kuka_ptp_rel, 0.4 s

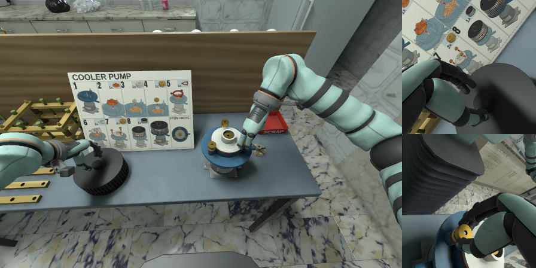R joints 66 52 -42 97 -108 121 65, 431 -153 177, 0 -1 -100, -68 73 -1, 15, tips 10 25 104, 21 51 104, 7 55 105. L joints 12 69 -6 127 76 -81 56, 437 326 100, 0 -1 -100, -99 16 0, 36, tips 13 -15 105, 20 -63 106, 5 -63 105. Torso joints 230. Base. Head -2 41. Camera 150 -3 551, 65 -3 -76, -4 -100 1

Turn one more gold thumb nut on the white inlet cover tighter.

R: PTP_REL {A1 -17.41, A2 -0.47, A3 19.19, A4 18.10, A5 -14.97, A6 -16.45, A7 54.90}
R: GRIP(0.6)
R: SET_thumb({thumb_x 1.7, thumb_y -0.4, thumb_z 0.1})
R: SET_index({index_x -0.7, index_y 0.3, index_z 0.1})
R: SET_middle({middle_x -0.6, middle_y -0.6, middle_z -1.6})
L: PTP_REL {A1 0.27, A2 -0.19, A3 -0.31, A4 -0.32, A5 -0.08, A6 -0.02, A7 -0.14}
